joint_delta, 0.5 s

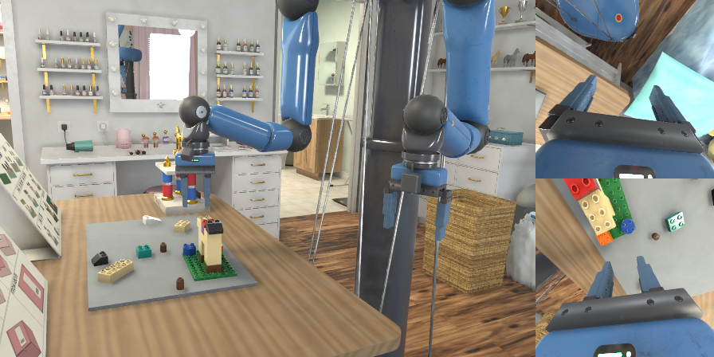R joints 15 -7 116 0 -110 118, 374 -291 136, 0 1 -100, 74 -67 -1, 43. L joints 1 -29 137 0 -107 -1, 250 219 155, 0 0 -100, 0 100 0, 94. Torso joints 790. Base. Camera 1091 535 424, -75 -62 -20, -64 77 3

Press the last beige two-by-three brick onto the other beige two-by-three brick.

R728483424495596394500 L499500500500500500500 B500500500
